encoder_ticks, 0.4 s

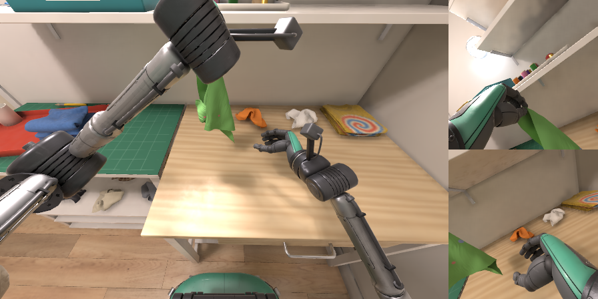R joints 4 25 -12 138 7 -57 90, 507 -117 134, 53 71 -47, 81 -59 1, 37, tips 15 21 124, 21 73 125, 4 73 125, -12 73 122, -28 76 110. L joints 80 19 -53 122 -4 -105 55, 552 36 363, 70 10 -71, -70 -9 -71, 0, tips 15 -55 122, 21 -65 125, 4 -59 124, -13 -58 122, -27 -60 110. Torso joints 192. Base. Head 0 36. Camera 169 0 458, 68 0 -73, 0 -100 0
2095,2332,1914,3621,2127,1402,3073,37,15,21,124,21,73,125,4,73,125,-12,73,122,-28,76,110,2956,2261,1445,3431,2002,851,2678,0,15,-55,122,21,-65,125,4,-59,124,-13,-58,122,-27,-60,110,192,0,0,2048,2049,2457

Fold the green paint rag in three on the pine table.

2153,2270,1828,3569,2043,1386,3088,38,15,21,124,21,73,125,4,74,125,-13,73,122,-28,75,110,2957,2260,1445,3431,2002,851,2678,0,19,-75,110,20,-50,120,4,-53,122,-13,-59,122,-27,-60,110,192,0,0,2048,2049,2457
